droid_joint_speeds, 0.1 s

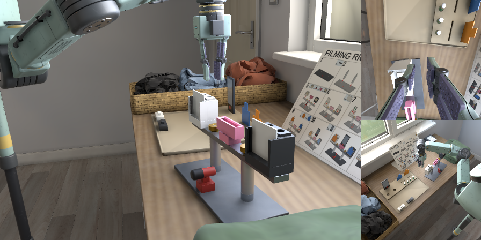R joints 60 110 -79 97 -69 99 -53, 716 -67 230, 0 0 -100, 100 6 0, 21. Torso joints 602. Base. Camera 464 -927 376, 17 94 -29, 98 -19 -5

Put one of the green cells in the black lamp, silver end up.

[-0.39, -0.21, -0.37, -0.11, -0.26, -0.28, 0.29, 0.83, 0.000, 0.000, 0.000, 0.00]
